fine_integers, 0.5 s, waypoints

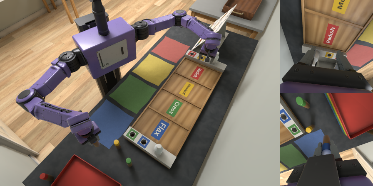R 512 -337 1014, -1 0 -100, 10 -99 0, 27. L 425 530 982, -11 23 -97, -90 -43 0, 68. Base. Camera 864 -283 1800, -47 30 -83, 56 83 -3
51200,-33660,101374,31362,1605,-83,2693,42503,52989,98218,-25186,15978,3324,6756,0,0,0

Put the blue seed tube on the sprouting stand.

59888,-13996,100243,31379,1605,-5,25,42487,52992,98200,-25191,15984,3322,6756,-3,1,3
